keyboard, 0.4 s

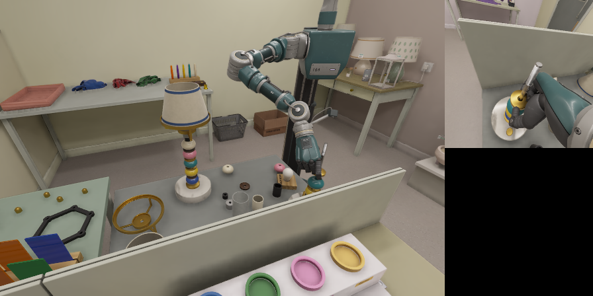R 327 467 594, 39 92 -10, -27 1 -96, 25, tips 17 20 107, 16 75 108, 6 45 63, -10 43 56, -22 42 51. Base. Camera 659, -1 52 86, 100 1 0

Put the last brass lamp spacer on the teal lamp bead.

> f20 w1 x15
